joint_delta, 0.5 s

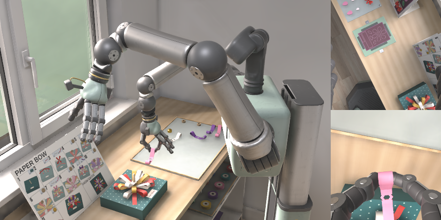R joints 104 69 -117 118 -78 2 -31, 402 -368 122, -9 2 -100, -98 20 9, 6, tips 0 -14 145, 23 85 142, 0 10 146, -23 89 139. L joints 155 14 -132 86 -79 37 -94, 590 196 550, 37 23 -90, 52 -85 -1, 126, tips 0 76 145, 23 -74 147, 0 -74 147, -23 -74 147. Torso joints 728. Base. Camera 338 1318 1167, 0 -89 -45, -100 0 -1

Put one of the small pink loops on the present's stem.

R585225438416559596284494t500504499i500499500m500494498r500495503 L500500501502500500502500 T501 B500500500
